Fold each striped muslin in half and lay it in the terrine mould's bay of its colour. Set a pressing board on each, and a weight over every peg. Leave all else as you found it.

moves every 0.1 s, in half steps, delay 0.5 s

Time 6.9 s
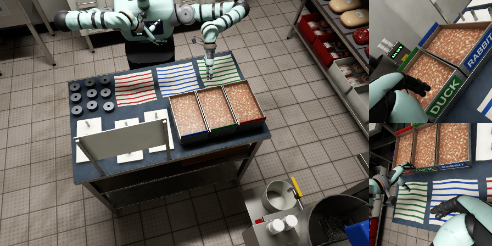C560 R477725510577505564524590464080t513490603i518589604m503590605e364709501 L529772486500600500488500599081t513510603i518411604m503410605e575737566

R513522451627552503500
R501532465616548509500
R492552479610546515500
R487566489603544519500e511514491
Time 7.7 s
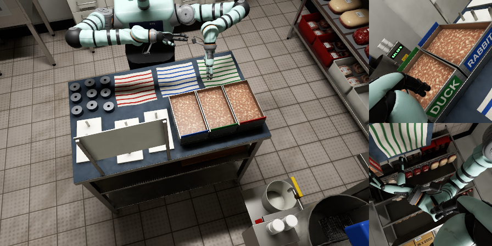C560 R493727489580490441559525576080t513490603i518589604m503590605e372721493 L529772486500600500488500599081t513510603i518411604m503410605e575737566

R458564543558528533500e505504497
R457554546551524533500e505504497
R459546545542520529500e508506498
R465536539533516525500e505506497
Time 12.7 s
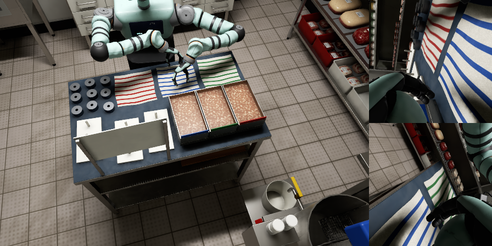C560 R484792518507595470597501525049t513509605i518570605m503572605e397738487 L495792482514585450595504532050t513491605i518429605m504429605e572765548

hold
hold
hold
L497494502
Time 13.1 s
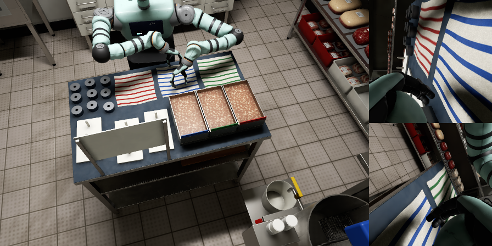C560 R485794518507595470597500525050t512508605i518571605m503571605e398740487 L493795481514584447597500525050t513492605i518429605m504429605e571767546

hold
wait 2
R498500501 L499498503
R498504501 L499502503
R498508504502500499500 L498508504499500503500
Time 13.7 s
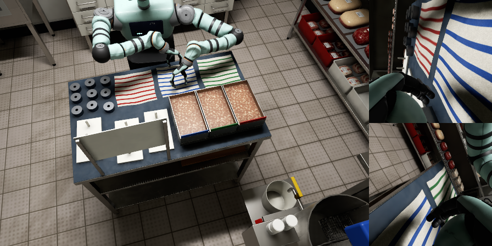C560 R485794518507595470597500525050t512508605i518571605m503571605e398740487 L493794481514584447597500525050t513492605i518429605m504429605e571767546

R498512504501500497500 L498512504499500505500
R497516502 L499516503499500505500
R497518502501500497500 L499518503498500504500
R498516504 L499516503498498504500e498526508
R498514504501500497500 L499514503499498503500
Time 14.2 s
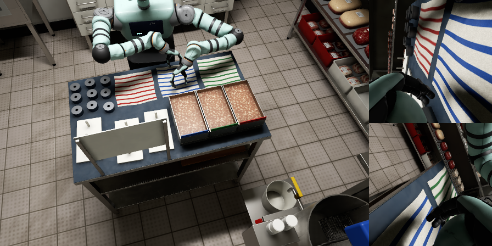C560 R485796519508595470597500525050t512508605i518571605m503571605e398741487 L493795481513584447597501525050t513492605i518429605m504429605e571768547

R498508501 L497510502499500503500
R498504501 L497504502
hold
hold
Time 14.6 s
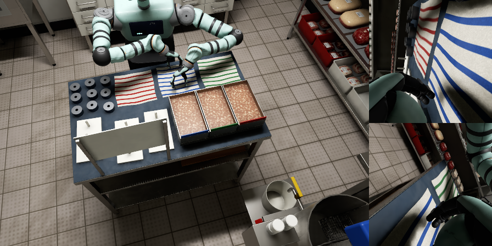C560 R485800519509595471597498525050t512508605i518571605m503571605e397746486 L493800482510584446597505526050t513492605i518429605m504429605e571772550

hold
L498498501
R498498501 L498500501
R498500501 L498502501
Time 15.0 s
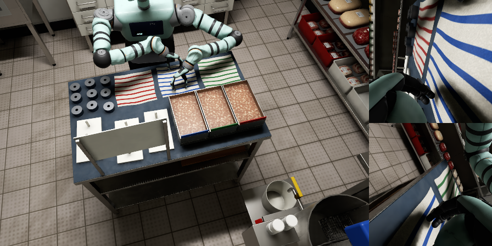C560 R485802519510595471597497525050t512508605i518571605m503571605e397748486 L493802482509584446596507526050t513492605i518429605m504429605e571774551

L498502501
L498502501
R497498502 L498502504
R497500502 L498504504
L498502501
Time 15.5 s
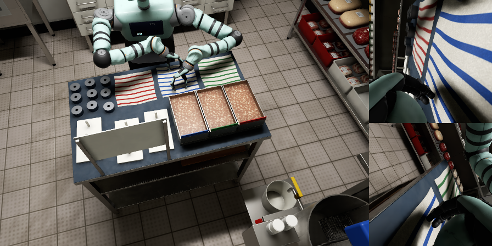C560 R485802519510595471597497525050t512508605i518571605m503571605e397749486 L493802481509584446596507526050t513492605i518429605m504429605e571775551

hold
R500500500 Lt503500500
L500502500
Lt504500500
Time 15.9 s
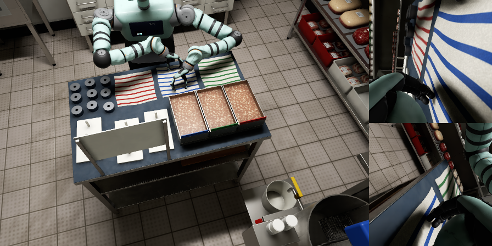C560 R485803519510595471597497525050t512508605i518571605m503571605e397749486 L493803482509583446596506526050t511492604i518429605m504429605e571775551

hold
hold
Lt505500501
R498500501
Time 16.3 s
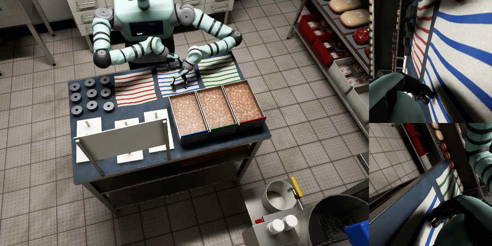C560 R485803519510595471597497525050t512508605i518571605m503571605e397749486 L493803482509584446596506526050t511492604i518429605m504429605e571775551

L497504499
R498500501 Lt506501500
hold
R498502501t501500500 L500502500
Lt507500500
L500504500
R498500501t502500500 Lt507500500
L498504501501500502500t508500501
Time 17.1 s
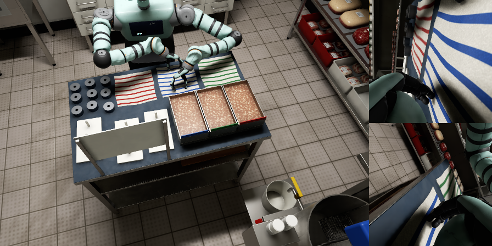C560 R485803519510595471597498525050t512508604i517571605m503571605e397749486 L493803482509583446597506525050t511492604i518430605m504429605e571775551

hold
hold
Rt503500500i501499501 Lt509500500
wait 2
Rt501505500i500497500m500498500 L500502500t504495500i500504500m500502500
R498502501t501517498i500490499m500495499 Lt503482498i500511499m500506499
Rt502528495i499483497m500491498 Lt503471494i500519497m500510498
Rt502527494i500481497m500490498 Lt503475495i500515497
Rt499489501i500503500m500502501 Lt501491499i500509499m500504500
Ri501511502 L498502501t499520504i501491502m500495502
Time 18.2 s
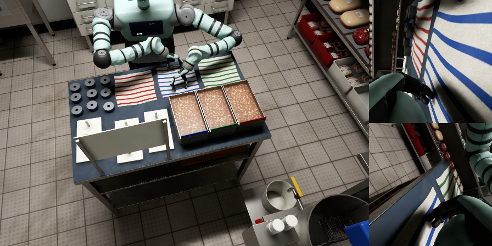C560 R485803519510595471597497525050t513508604i518570606m503571605e397750486 L493803482509583446597506525050t511492604i518430605m504429605e571775551

R499498503500500500500t499481503i501514501 L498496501i501488502
R501498502t500491501i501512501 Li501485502
Ri501509500 L500500500t500510501
Lt501508501i500499500
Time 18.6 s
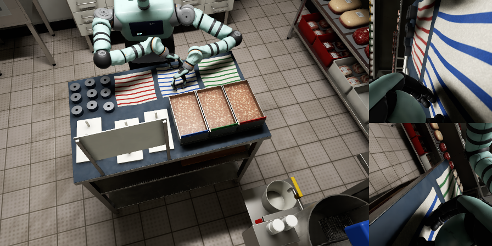C560 R485803519511595471597497525013t514533600i517556604m503561604e397750486 L493803482508584446597507525014t514467600i517442604m504439604e571775551

Ri500497500 Lt501508500i500503499
Rt500499500i499496500m500499500 Lt502507500i500504500
R498502501i499495500 Lt503506500i500503500
Ri500496500 L498502501
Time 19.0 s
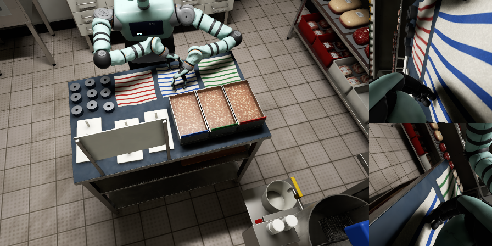C560 R485803519510595471597497525043t513513604i518570605m503567605e397750486 L493803482508584446597507525040t512484604i518430606m504433606e571775551

Lt503499500m500501500
R497504499t500498501 Lt502489499i500506499m500504499
Ri500496500 Lt503480497i500512498m500506498
L498504501t503477496i500514498m500506499
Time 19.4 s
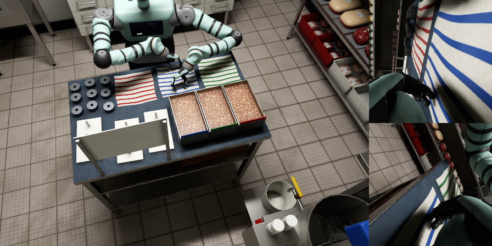C560 R485803519510595471597497525042t513513604i518569605m503567605e397750486 L493803482508584446597507525045t511490604i518432606m504433606e571775551

R497504499 Lt502489498i500509499m500502500
Rt501500500i500497500m500499500 Lt501500500i500505499m500499500
Rt501509499i500493499m500496499 L503502501t500507502i501502500m500498500
Rt502519496i500487498m500493498 Lt499511502i501499500m500497500
Rt502524494i500484497m500492498 Lt499513502i501497501m500497501
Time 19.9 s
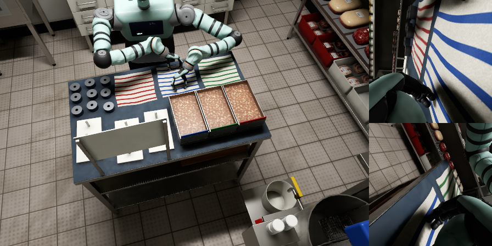C560 R485803519510595471597497525041t512513604i518568605m503566605e397750486 L493803482508584446597507525034t511483604i517435605m504437605e571775551

Rt502516496i500489498m500494499 Lt500513502
Rt499485503i501505501m500505502 Lt501512502
Ri501511502m500507502 Lt501510501i501498500
R498498501500500500500i501512502 L498498501500500500500t502510501i501498500
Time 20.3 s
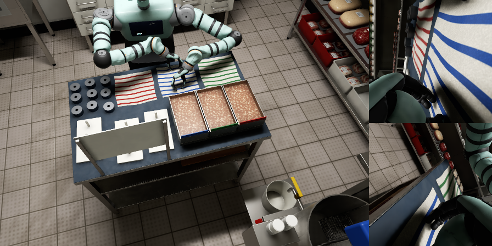C560 R485803519510595471597497525039t512514604i517566605m503565605e397750486 L492803482508584446596507525022t513473602i517438605m504438604e571776551

Rt500489501i501512501 L498498501t502510501i501497500
Rt501492500i500509500
Ri500507500 Lt503506500i500500501
Ri500503500 Li500501500
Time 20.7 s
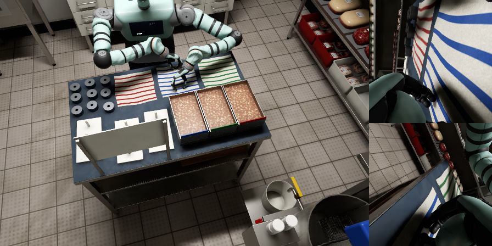C560 R485803519511595471597497525021t513525603i517557604m503561605e397750486 L493803482508584446596507525034t511483604i517437605m504435605e571775551

Rt501494501m500501500 Lt504505500i500501500m500499500
R497502502 L498502501t504503500
R497504502t502495501i500499501 L498504501
Rt502496500 Lt505502501i500499500
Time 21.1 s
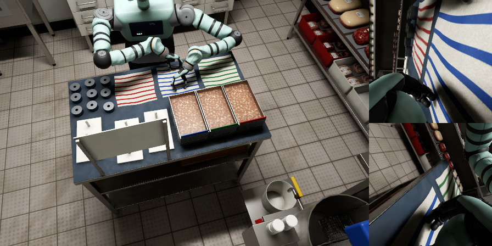C560 R485803519511595471597497525039t512515604i518569605m503565605e397750486 L492803482508584446597507525041t511488605i518434605m504435605e571775551

R497506499t502506500i500495500m500497500 L500506500t505501501
Rt502516498i500490499m500494499 Lt505502501
Rt503526494i500483497m500491498 L500506500t503494500i500504500m500502500
Rt504528492i500481497m500491498 Lt503486498i500508499m500504499
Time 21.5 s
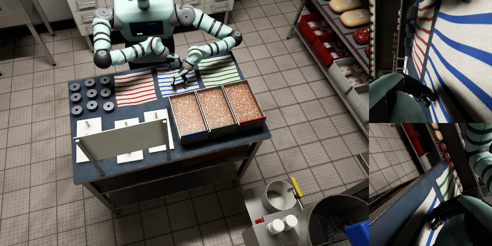C560 R485803519511595471597497525042t511513604i518570605m503566605e397750486 L492803482508583445597507525043t511490604i518435605m504435605e571775551

Rt500491501i500495500m500503501 Lt504479496i500513497m500506498
Rt499478505i501502501m500509502 Lt504483497i500511498m500504499
R495506499t499479504i501504500 Lt502494499i501506499m500501500
Rt500489501i501504500 Lt501504501i501502500m500498501
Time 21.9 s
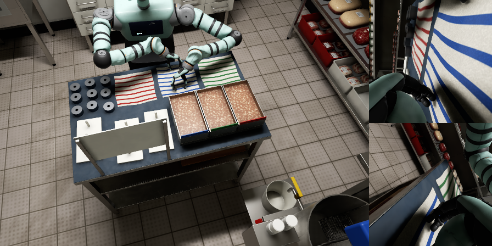C560 R485803519511595471597496525026t512525603i517567605m503560604e397750486 L492803482509583445597507525042t510489605i517435605m504435605e571775551

Rt500501501i501496500m500495500 L503506501t501497500i501511499m500505500
Rt500502501 Lt502483494i500520495m500510498
R497504499m500494500 Lt504470484i500530489m500516495
Rt500503501i500495500m500494500 Lt504472483i500530487m500514495
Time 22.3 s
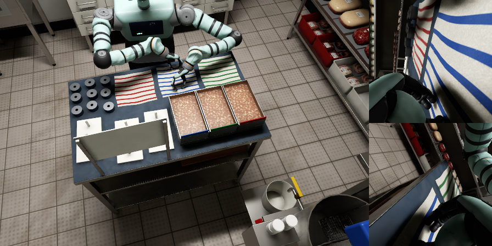C560 R485803519512595471597496525030t513522604i517564605m503564605e397751486 L492803482508583445596508525020t513473602i517440604m504440604e571776551

Rt500503500m500494500 Lt503483490i500521490m500510497
R500498500500500500500t500503500i500494500m500494500 L501498502500500500500t503484491i499522490m500506499
Rt500504500i500494500m500494500 Lt503484490i499523489m500505499
Rt500504500i500494500m500494500 Lt504481488i499524488m501505499
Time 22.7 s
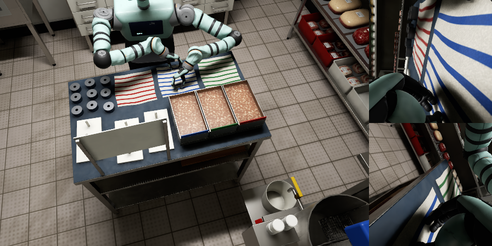C560 R485803519511595471597496525027t512522604i517564605m503560606e397750486 L492803482507583445596508525004t514463600i516446604m504446603e571776552

Rt500504500i500494500m500494500 Lt504480486i498525487m501506498
Rt500504500i500493500m500494500
Rt500504500i500492499m500494499 Lt503484489i499522490m500504499
Rt500505500i500491499m500494499 Lt501490493i499517493m500502500
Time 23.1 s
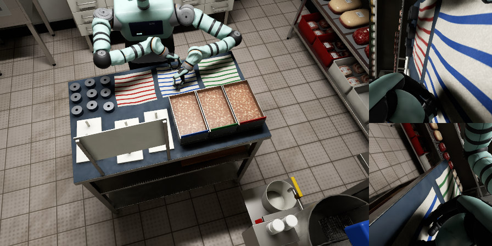C560 R485803519511595471597496525018t513525605i518559606m503552606e397750486 L492803482507583445596509525000t514456597i518453603m503458600e571776552

Rt500505500i500492499m500494500 Lt500496497i500512496m499500501
Rt500497500i500498499m500507500 Lt498517504i502493502m500489504
R496498500 L500500500t498517504i502493502m499489504
R496494500m500508500 L501498502501500497500t498516504i501490502m500489503
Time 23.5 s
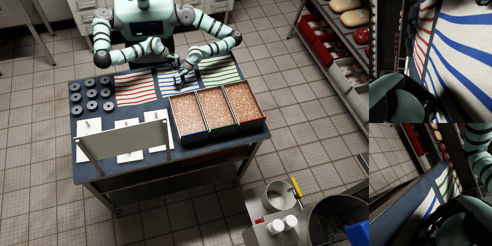C560 R485803519511595471597496525008t513529605i517555606m503546606e397750486 L492803482507583445596509525000t514456598i518454604m504461600e571776552

R496488500t500497500i500502500m500505500 L500494500502500496500i500491502
R494486501t500496500i500504500m500505500 L500490500502500496500t500505501i500490501m500495500
R494488501t500496500i500504500 L500488500i499494500m500497500
R494492501498500501500t500496500i500504500m500504500 L501488502t501504501m500495500
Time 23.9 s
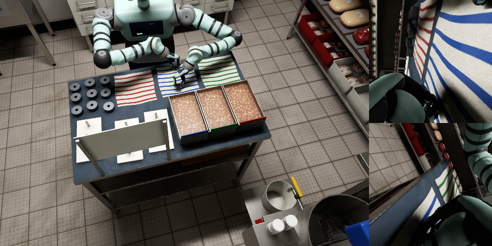C560 R485803519511595471597496525003t513532605i517549605m503545605e397750486 L492803482507583445596509525000t513464600i518454605m504456603e571776552

Rt500496500i500504500m500504500 L501492502499500498500
Rt500496500i500505500m500504500 Lt500505501i500497499m500495500
R498498501t500495500i500505500m500505500 Li500498499
Lt500502501i500499499
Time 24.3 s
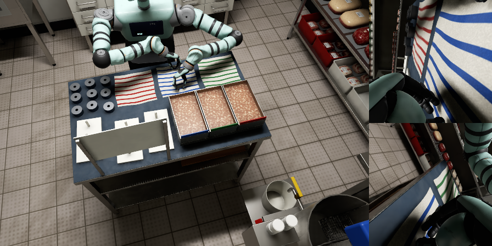C560 R484801519511595471597496525013t513527605i517552605m503552605e396748486 L493802481509584446597506525018t512476603i518444607m504447605e571774551

hold
hold
hold
Rt500497500i500503500m500503500 Lt501503500i500497500m500497500
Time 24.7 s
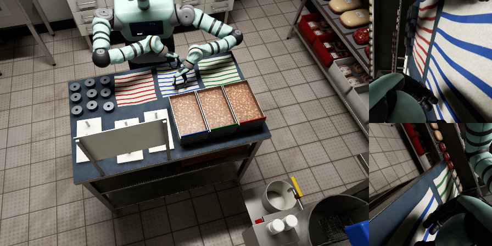C560 R484801519510595470597497525022t512522605i518557605m503557605e396747486 L493801481509584446597506525026t512480604i518441606m504442605e571773551

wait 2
Lt500501500
Rt500496500i500503500m500503500 Lt500503500i500497500m500496500
Li500497500
hold
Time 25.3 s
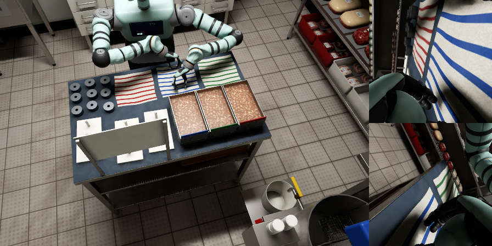C560 R484801519510595470597497525032t512517605i518562605m503562605e396747486 L493801481509584446597506525032t513483605i518438605m504438605e571773551

hold
Rt501496500i500504500m500503500 Lt500504500i500496500m500497500
L497498502i500497500
hold
Rt500499500 Li500499500
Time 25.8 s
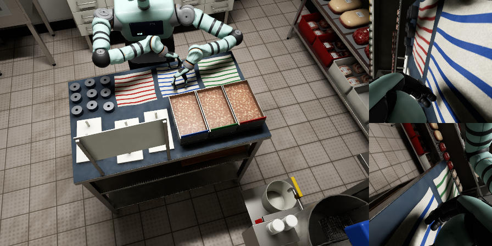C560 R484801519510595470597497525039t512514605i518565605m503566605e396747486 L493801481509584446597506525039t513486605i518435605m504434605e571773551

Rt500497500i500503500m500504500 Lt500503500i500496500m500497500
Lt500503500
Li500498500
hold
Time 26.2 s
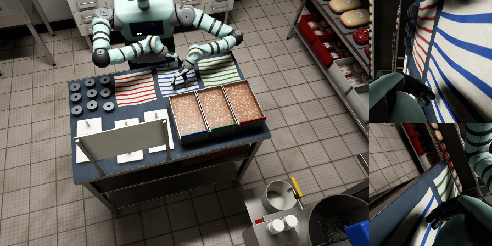C560 R484801518510595470597497525046t513510605i518569605m503568605e396747486 L493801481509584446597506525046t513490605i518432605m503431605e571773550

Rt500496500i500503500m500503500 L498498501t500504500i500497500m500496500
hold
hold
Ri500501500
Rt500497500i500504500m500503500 Lt500503500i500497500m500497500
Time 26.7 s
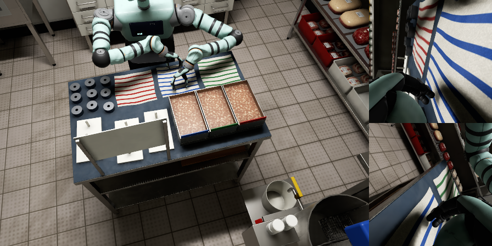C560 R484801519510595470597497525051t513508605i518571605m503572605e396747486 L493801481509584446597506525051t513492605i518429605m503429605e571773550

Rt500497500
R499500503
Li500499500
R497498502t500496500i500503500m501504500 Lt500504500i500496500m500497500
hold
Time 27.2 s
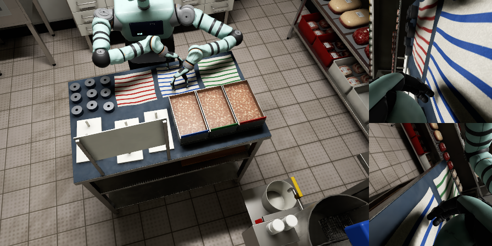C560 R484801519510595470597497525058t513504605i518574605m503575605e396747486 L493801481509584446597506525058t512496605i518426605m503425605e571773550

hold
Rm500501500 L499498503
Rt500497500i500503500m500503500 Lt500503500i500497500m500496500
hold
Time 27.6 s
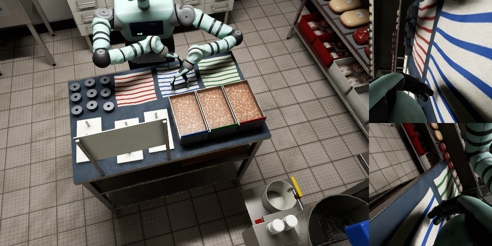C560 R484801519510595470597497525065t513500605i518578605m503578605e396748486 L493801481509584446597506525065t512499605i518422605m503422605e571773550

hold
Ri500501500
Rt500497499i500503500m500503500 Lt500503500i500497500m500497500
Ri500503500
hold
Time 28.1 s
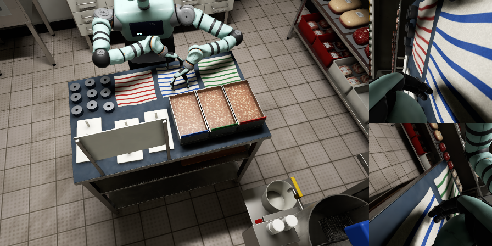C560 R484801519510595470597497525073t513496605i518582605m504582605e396748486 L494801481509584446597506525073t512504605i518418605m503418605e571773551

Rt500499500m500501500
hold
hold
R498498501t500498500i500502500m500503500 L497498502t500502499i500498499m500497500
R498500501 L497500502
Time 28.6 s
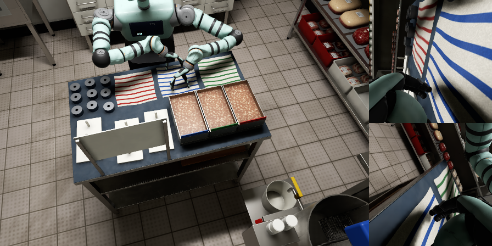C560 R484801519510595470597497525080t512493604i518586605m504585605e396748486 L493801481509584446597506525081t512507604i518414605m503414605e571773551

R498504501i500502499m500503500 L498502501t501503499i500497499m500497500
R499504503t500499500 L498504501
R499504503 L497504502
R497502502 L498502504
R497500502
